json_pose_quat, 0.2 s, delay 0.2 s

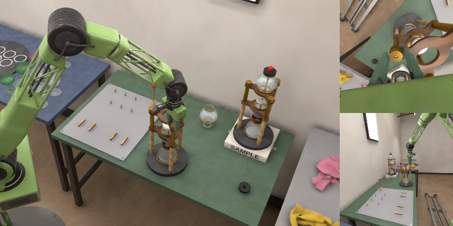R 790 -132 319, 2 -1 -100, -26 96 -2, 38. Base. Camera 293 -1223 1556, 29 66 -69, 93 -37 4
{"arm": {"position": [0.790, -0.132, 0.319], "rotation": [0.008, -0.134, 0.991, -0.007], "gripper": 0.038}, "base": [0.000, 0.000, 0.000]}

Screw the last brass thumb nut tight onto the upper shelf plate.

{"arm": {"position": [0.791, -0.132, 0.319], "rotation": [0.003, -0.452, 0.892, -0.010]}}
